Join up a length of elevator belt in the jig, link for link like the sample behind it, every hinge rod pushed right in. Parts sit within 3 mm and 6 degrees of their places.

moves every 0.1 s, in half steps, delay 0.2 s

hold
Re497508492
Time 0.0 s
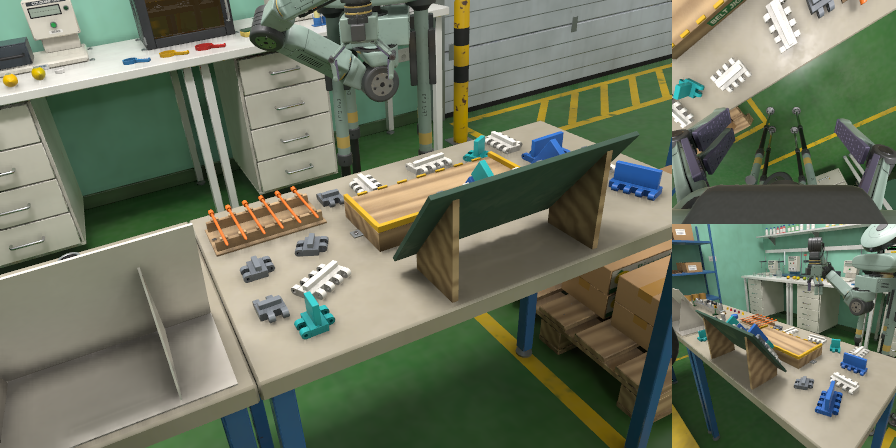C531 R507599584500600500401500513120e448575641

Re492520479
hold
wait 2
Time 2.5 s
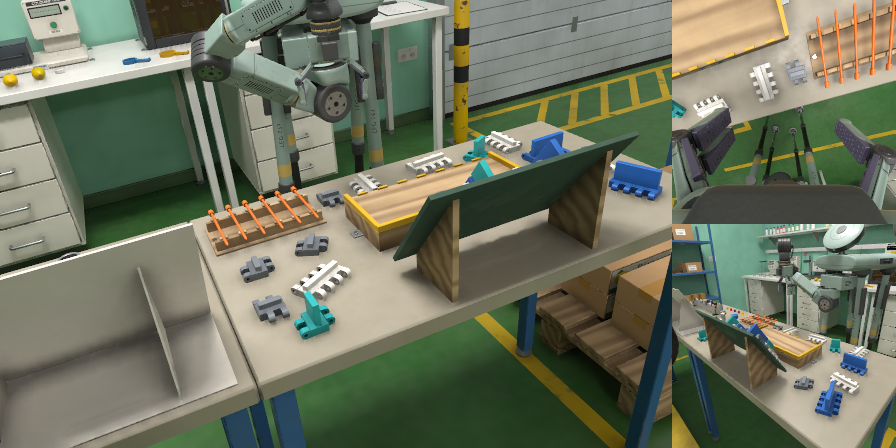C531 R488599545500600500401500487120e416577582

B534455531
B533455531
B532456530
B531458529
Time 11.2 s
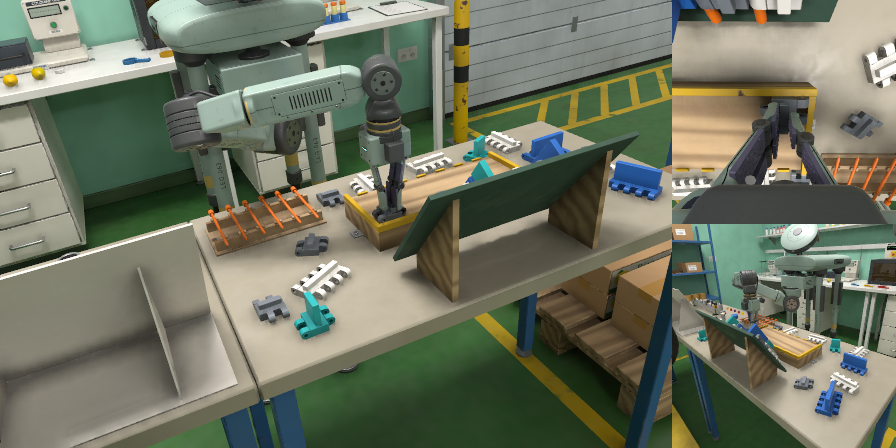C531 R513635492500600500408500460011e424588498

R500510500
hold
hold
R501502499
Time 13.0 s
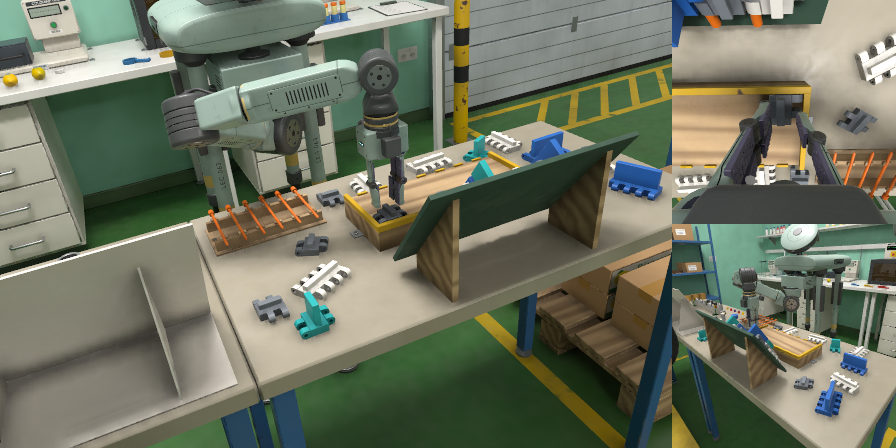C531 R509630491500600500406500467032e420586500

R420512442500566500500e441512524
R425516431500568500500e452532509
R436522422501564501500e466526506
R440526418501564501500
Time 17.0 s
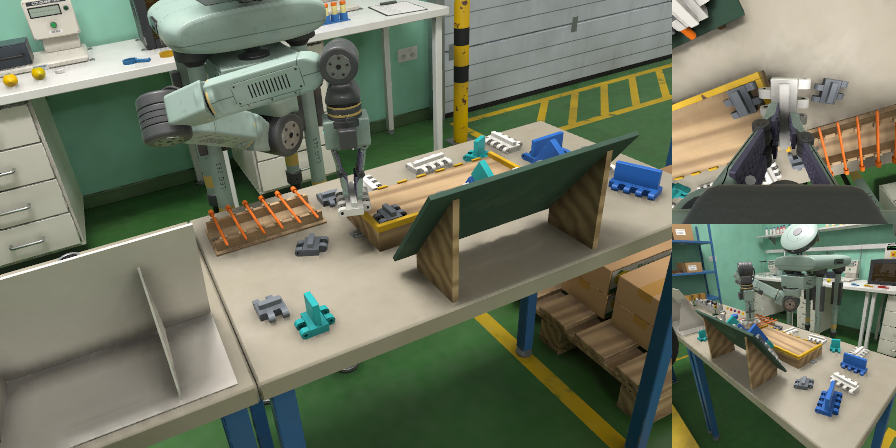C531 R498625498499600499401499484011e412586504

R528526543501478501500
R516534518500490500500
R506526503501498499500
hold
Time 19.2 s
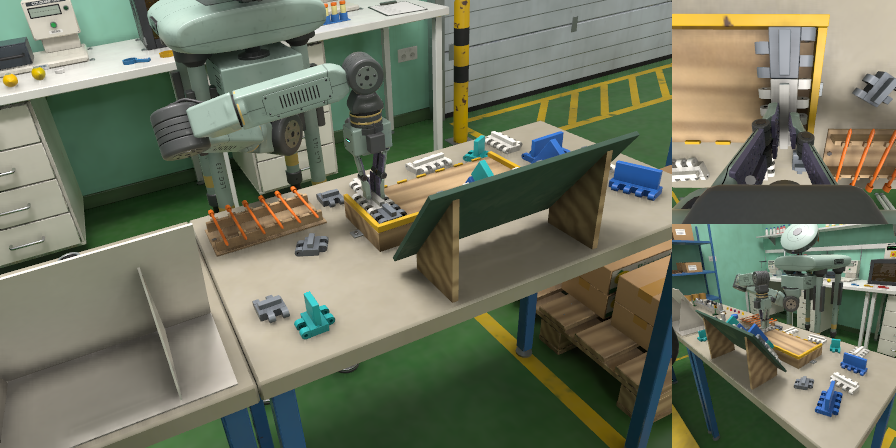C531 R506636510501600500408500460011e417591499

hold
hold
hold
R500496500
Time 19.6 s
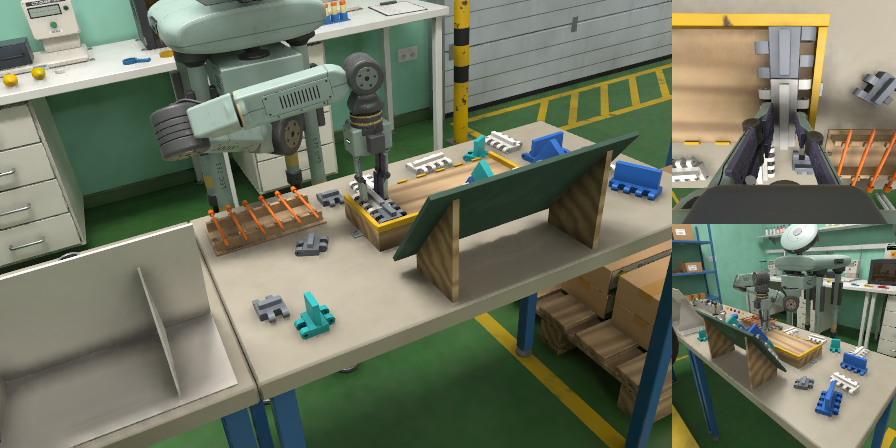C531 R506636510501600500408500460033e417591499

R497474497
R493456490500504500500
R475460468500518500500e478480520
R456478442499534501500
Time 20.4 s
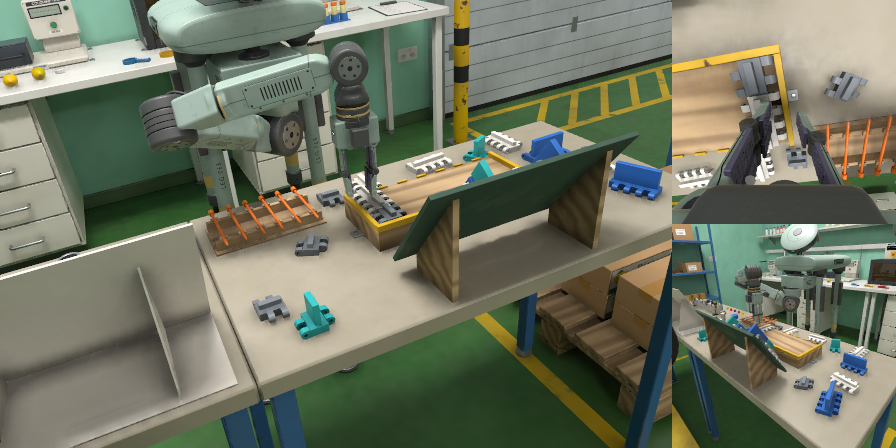C531 R496629496501600500401501487032e407588505

R429510404499568501500e465494528
R429512404499566501500e471492525
R429514404499566501500
R430516402497566500500
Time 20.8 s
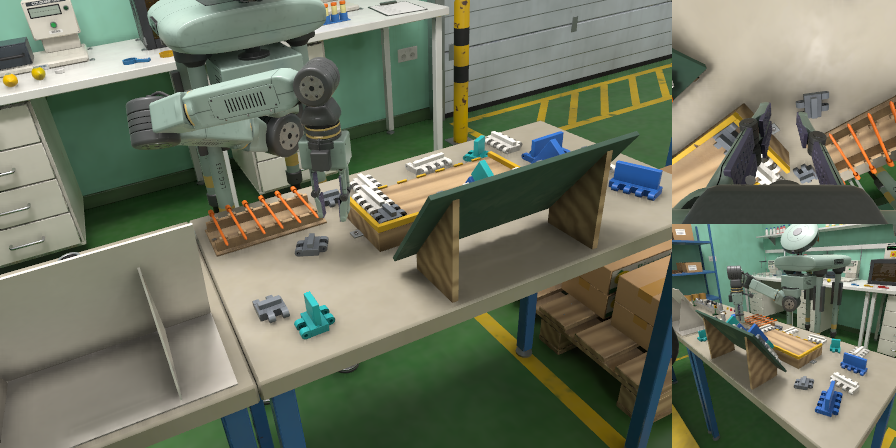C531 R482630477500600500406500533032e400588510

R430518405497566500500
R430520405499566501500
R434524409500562500500
R437526412497558500500
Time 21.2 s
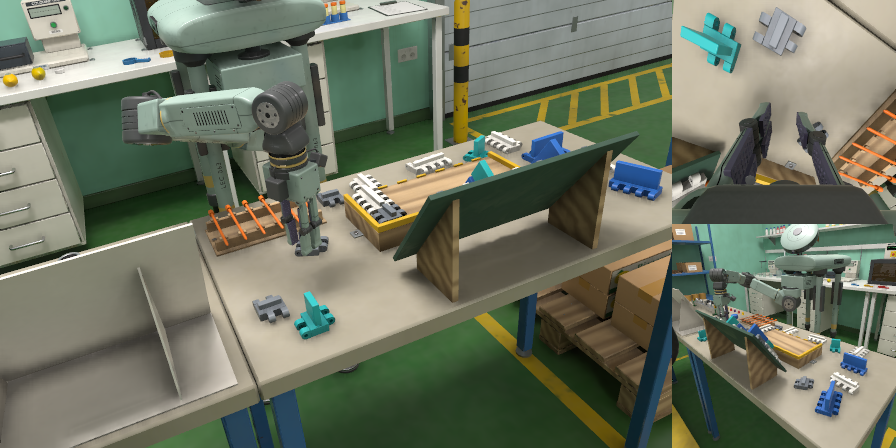C531 R467634457500600501431500572032e397589511

R453532436497538500500
R472536460499520501500
R491526483499506501500
hold
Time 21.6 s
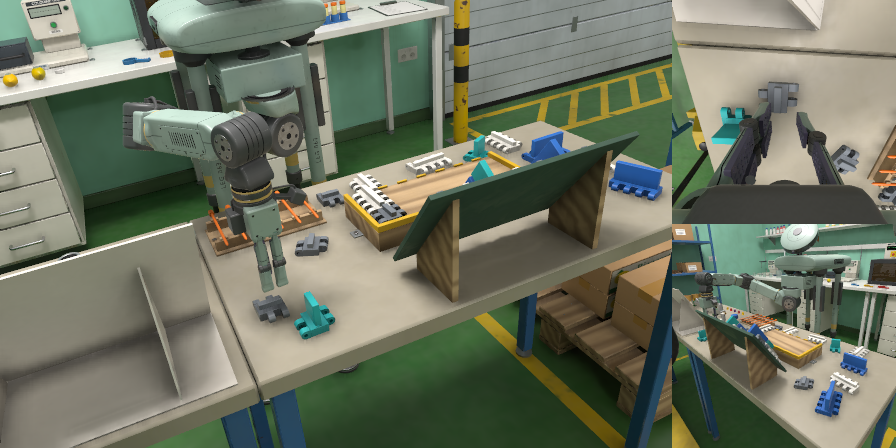C531 R456640442500600501459499591032e398592509

R500500500
hold
R501502499
R503510500
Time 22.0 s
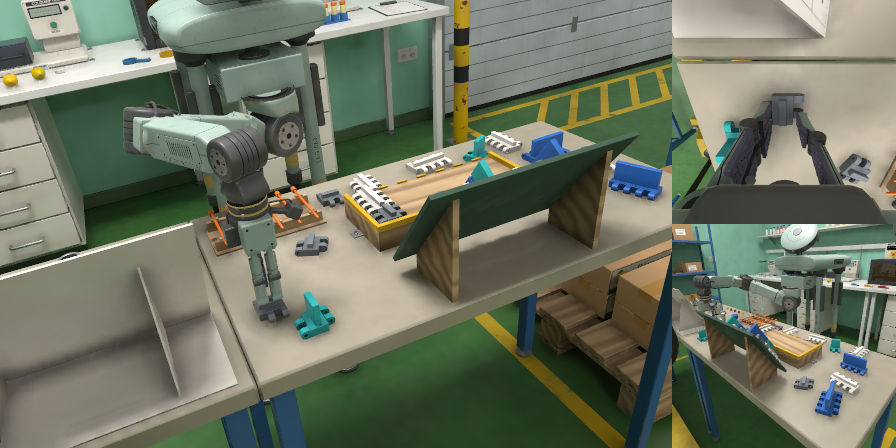C531 R455642440500600500461500592032e398592509

R504520498
R501526499
R501524499
R500514500499500499500
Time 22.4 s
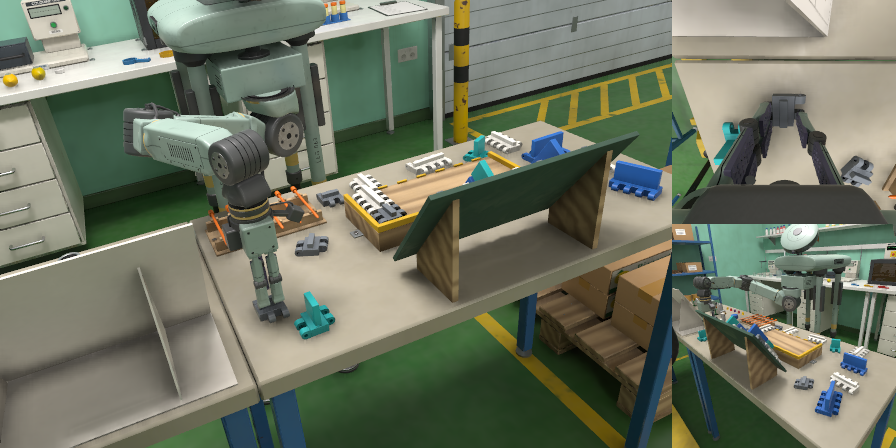C531 R456645440500600500460500592032e398594508

R501508499499500499467
hold
hold
hold
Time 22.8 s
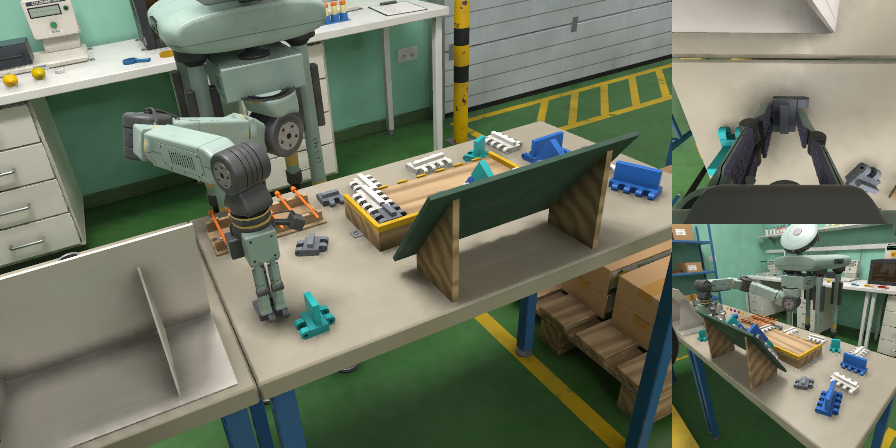C531 R456647440500600500460501592029e397595508

hold
hold
hold
hold
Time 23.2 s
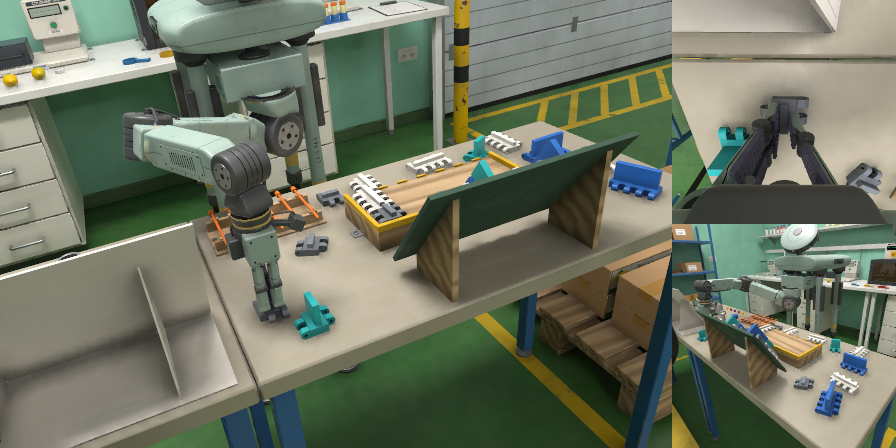C531 R456647440500600500460501592012e397595508

R499496501
R502478504
R507458510500496500500
R523452531500486500500
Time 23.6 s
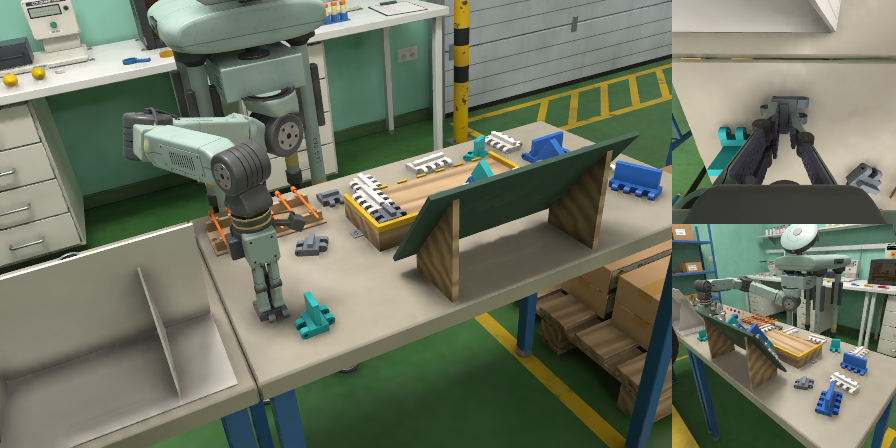C531 R456647440500600500460500592011e397594509

R542456554500472500500
R555464572501460501500
R564466584501454501500
R564468586503450500500
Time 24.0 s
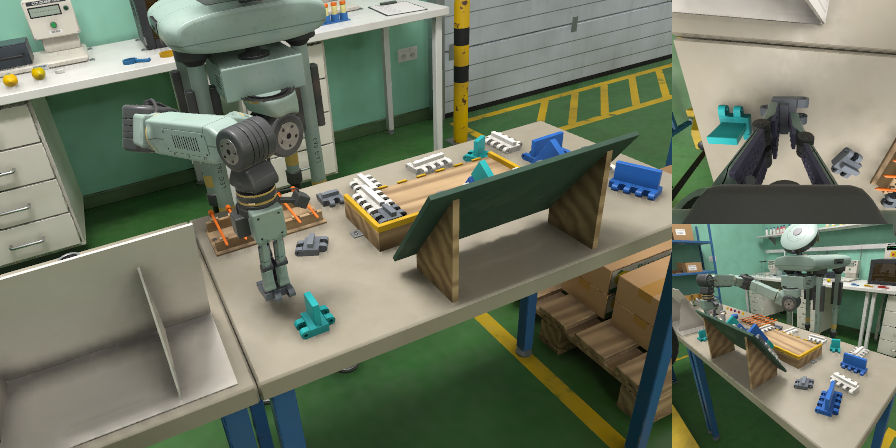C531 R462638448500600499448501586011e397590511

R564468589501448499500
R565470588501448499500e511484500
R565472588503448500500
R567474589503448500500
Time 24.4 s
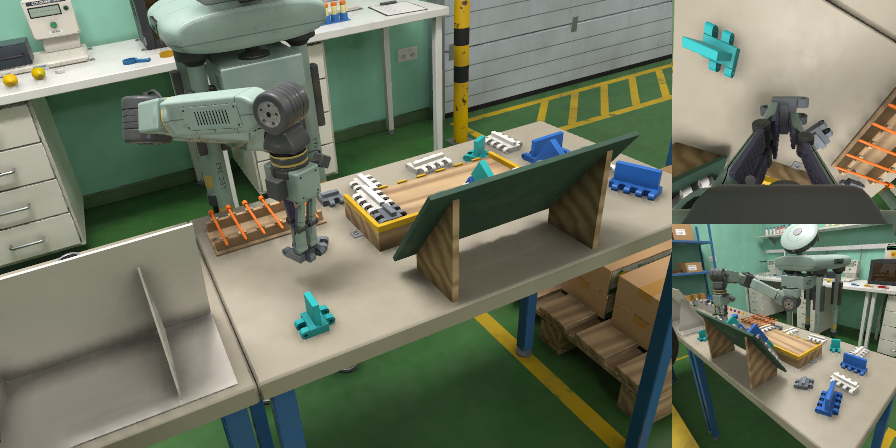C531 R475631465500600499422501563011e399587511

R567476589503448500500
R567478589503448500500
R567480589500448500500
R567488589500446500500
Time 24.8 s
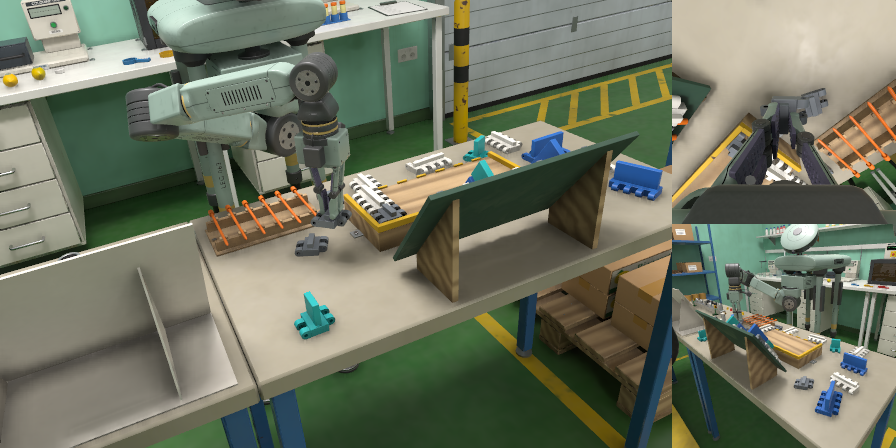C531 R488626484500600500405500530011e405584508

R567498589501446499500e552494475
R568504591503446500500
R565506588501450499500
R563510582501454499500
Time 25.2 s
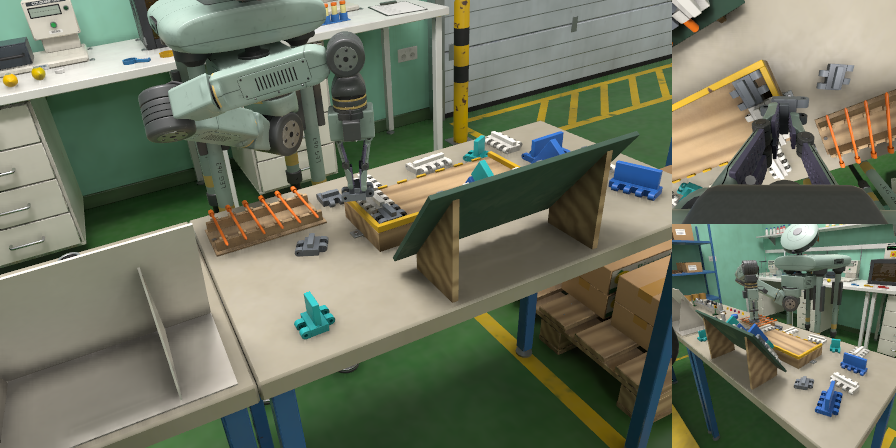C531 R502624503500600499400500492011e416583503

R554516571501462499500
R535528547500476500500e546520475
R517536522e529540473
R506528506e512536479
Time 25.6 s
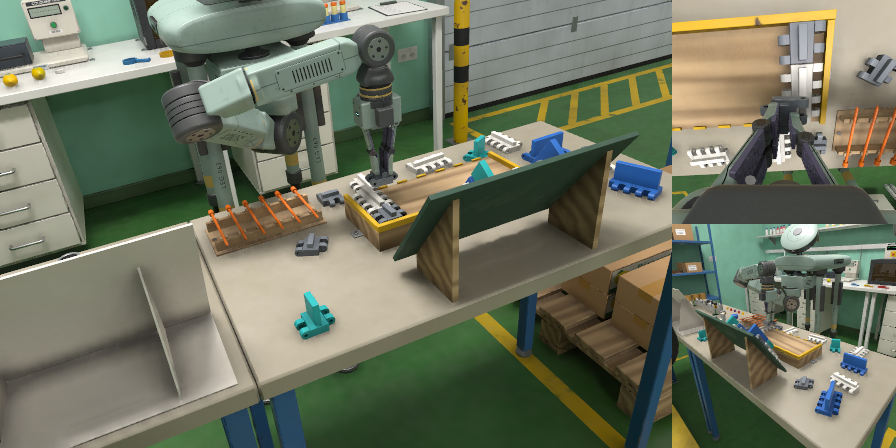C531 R514627519500600500407500462011e428584498

hold
R499500501
hold
R500502500
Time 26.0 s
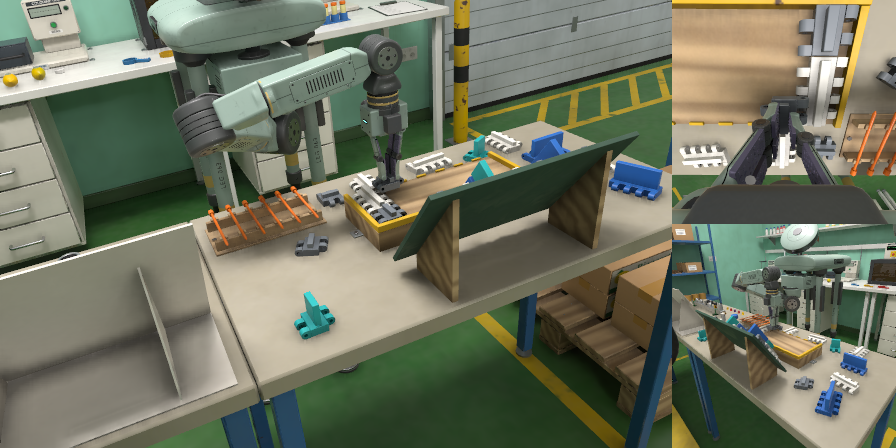C531 R515631520500600500408500460011e430588496

hold
R501504501
R500508500
R500512500
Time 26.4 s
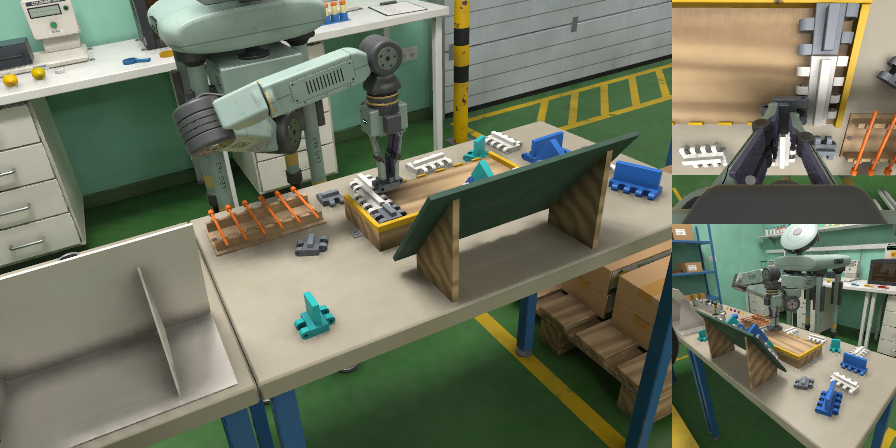C531 R515631520500600500408500461011e430588496

R500512500
R500510500
R500510500
R500510500
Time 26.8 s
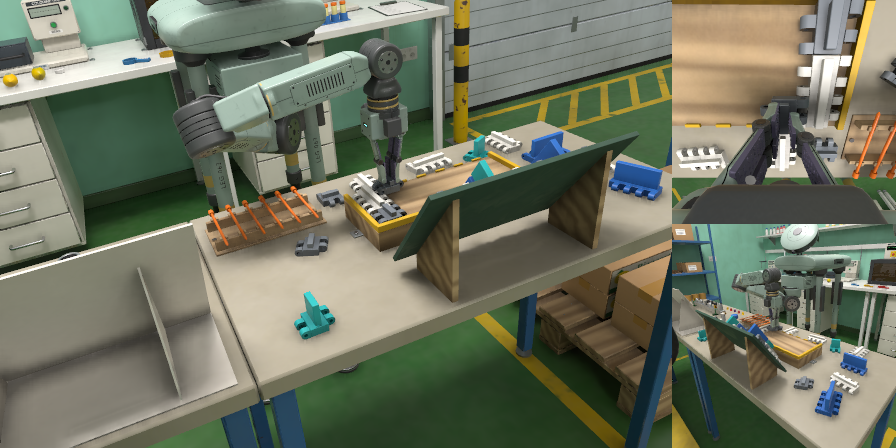C531 R515634520500600500408500461011e430589495

R500512500
R500512500
hold
R500500500
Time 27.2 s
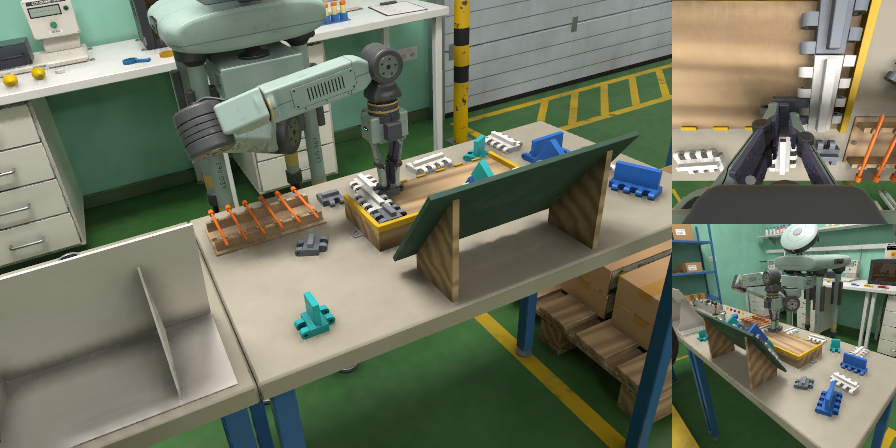C531 R515636520500600500408500461011e430590495

hold
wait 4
R500488500503500500500
R500478500506500503500
R501480499514498505500
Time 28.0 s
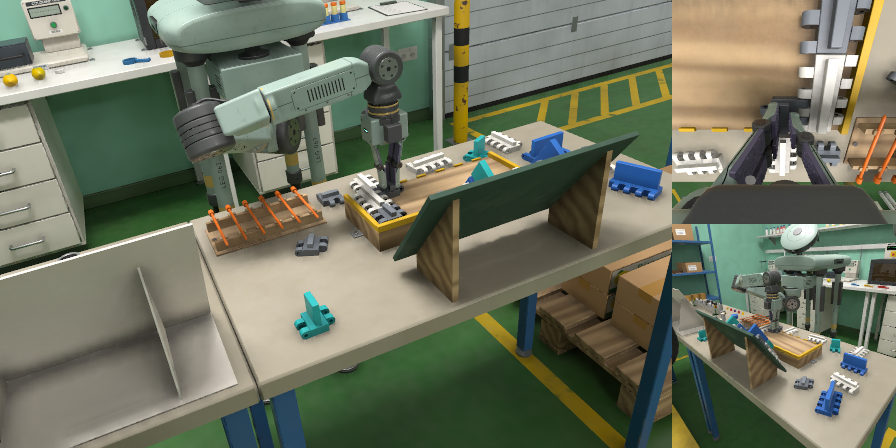C531 R515635520500600500408500461011e430590495

R501492496523498508500
R503500494529498511500
R503500494527498509500
R503498497519500507500
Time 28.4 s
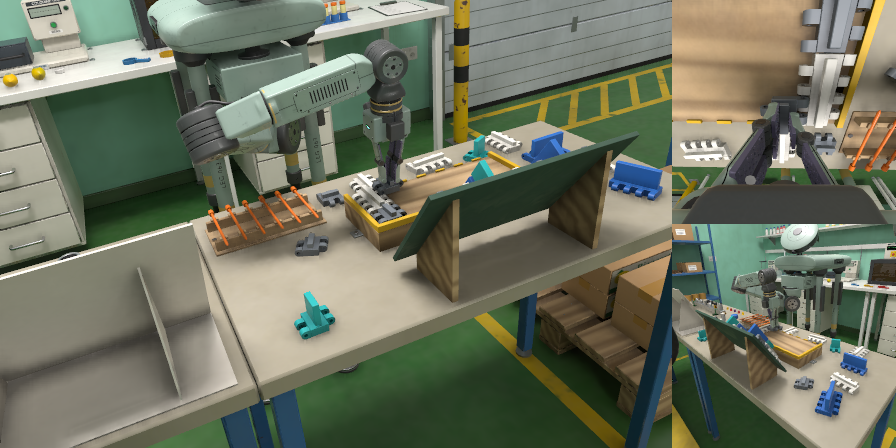C531 R515633520495599514409501460011e432593493

R500500500510500504500
R499500501
R499500501501500501500
hold
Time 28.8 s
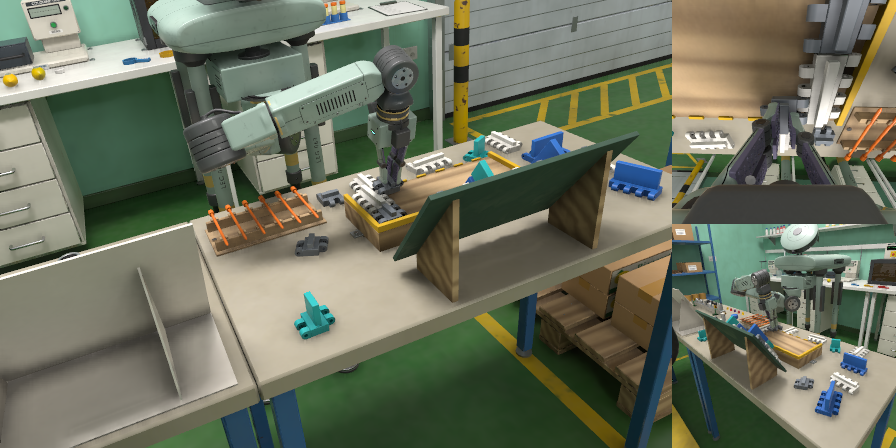C531 R516633519491597523409502459011e434596492

hold
R499500501501500501500
R499502504
R499504504
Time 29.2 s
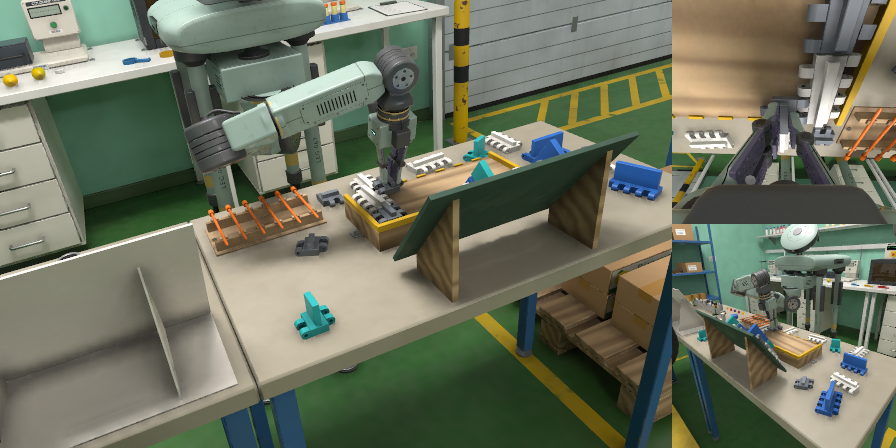C531 R515633519491597523409502459011e434596492

R499506504
R497510503
R499514501
R499514501503500500500
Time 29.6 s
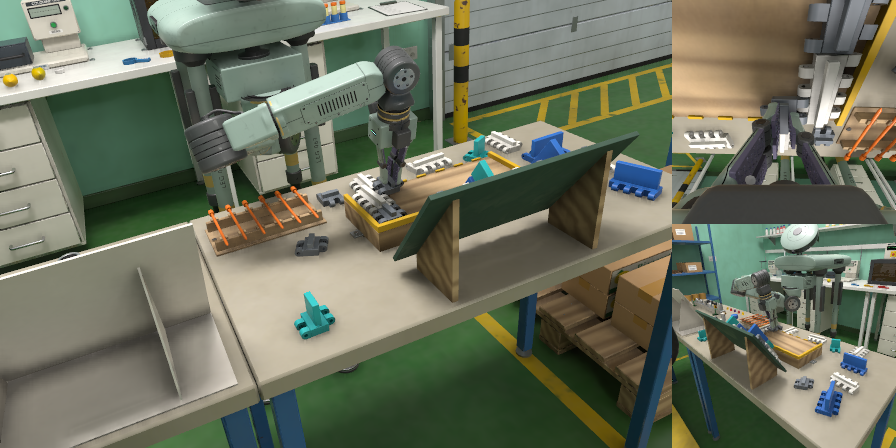C531 R516634519491597523409501459011e434596492

R499514501
R500500500500500500500
hold
hold
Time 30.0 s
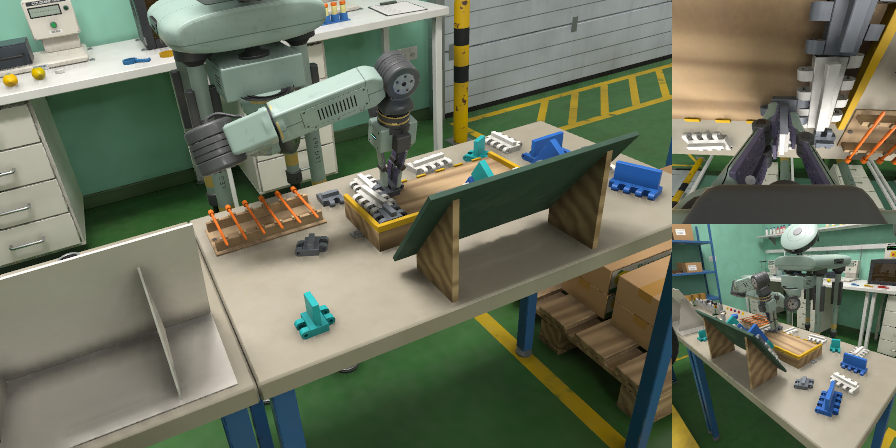C531 R515635519491597524409502458011e434597491

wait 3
R500498500
R500486500
R501476501499500499500
R500478503489502495500
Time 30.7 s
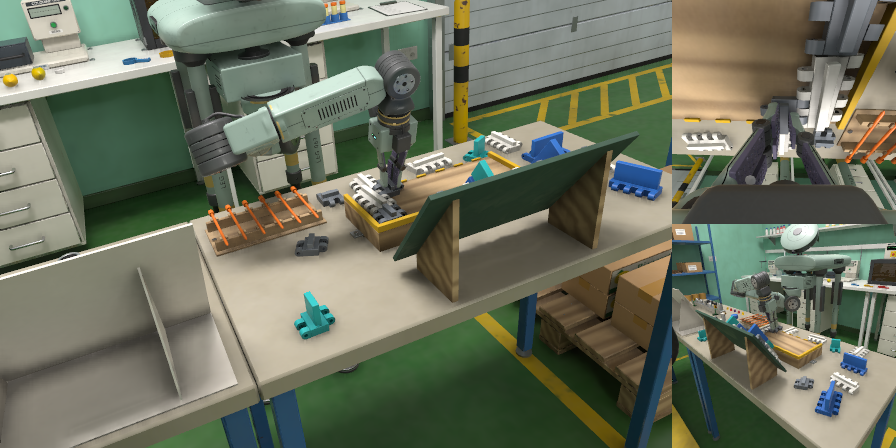C531 R516635519491597524409501458011e434597491

R500488506477502492500
R499496507471502489500
R499500507473502491500
R499500504480502492500
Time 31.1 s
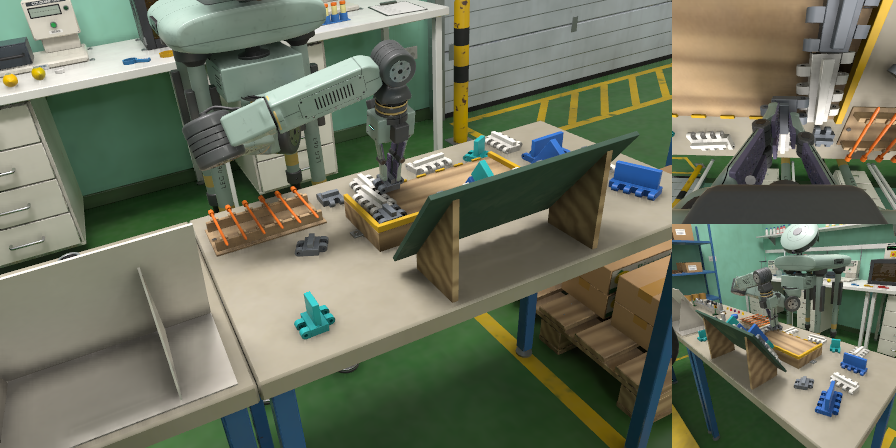C531 R516631520495599514409501459011e433592493

R499500501489502495500
R499500501
R499500501497500500500
hold
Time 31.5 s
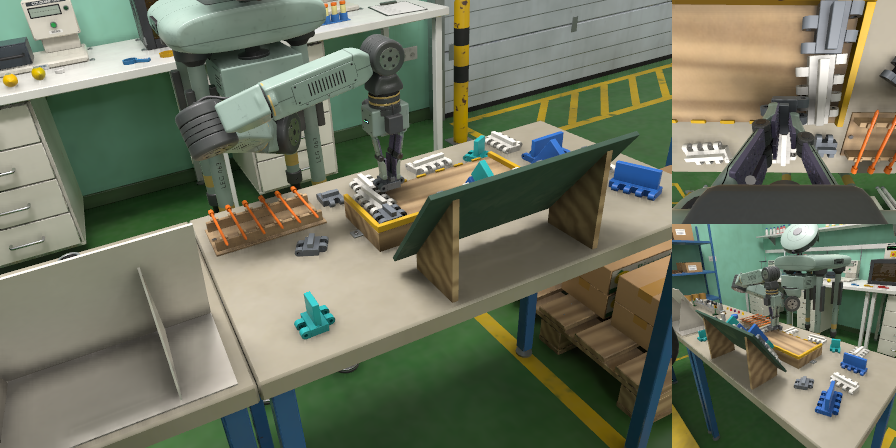C531 R515631521500600501408501461011e430590495

hold
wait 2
R501502501
R501506499499498499500
R500510500
